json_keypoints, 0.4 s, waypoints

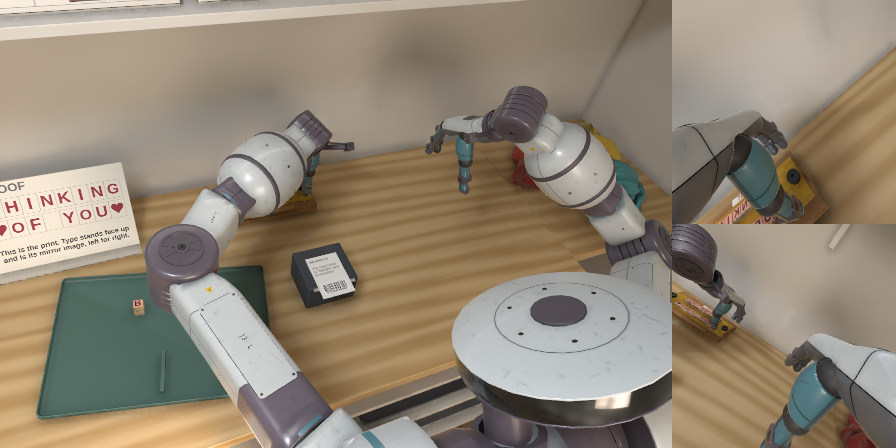R 720 -282 245, 0 0 -100, 100 0 0, 119, tips 21 -14 152, 30 130 154, 6 130 155. L 955 -25 76, 0 -1 -100, -98 21 0, 85, tips 21 -5 153, 33 -110 155, 9 -109 155. Base. Camera -13 418 1018, 60 -35 -72, -39 -91 12
{"right": {"points": [719.5, -282.0, 365.3, 650.0, -282.1, 245.3, 789.0, -282.1, 245.3], "thumb": [21.3, -13.6, 151.9], "index": [30.0, 129.6, 153.6], "middle": [5.7, 130.3, 154.5]}, "left": {"points": [956.0, -23.9, 195.6, 904.4, -13.6, 75.7, 1006.5, -35.6, 75.4], "thumb": [21.4, -4.7, 153.5], "index": [33.3, -109.9, 155.0], "middle": [8.9, -109.3, 154.5]}, "base": [0.0, 0.0, 0.000]}

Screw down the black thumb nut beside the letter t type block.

{"right": {"points": [720.0, -282.2, 365.5, 650.4, -282.2, 245.5, 789.4, -282.2, 245.5], "index": [30.0, 129.5, 153.6], "middle": [5.7, 130.2, 154.5]}, "left": {"points": [954.5, -27.5, 194.6, 923.0, -45.8, 74.4, 986.2, -7.3, 74.8], "thumb": [21.3, -20.2, 153.5], "index": [33.3, -92.9, 155.0], "middle": [8.9, -91.3, 154.6]}, "base": [-0.1, 0.0, 0.000]}
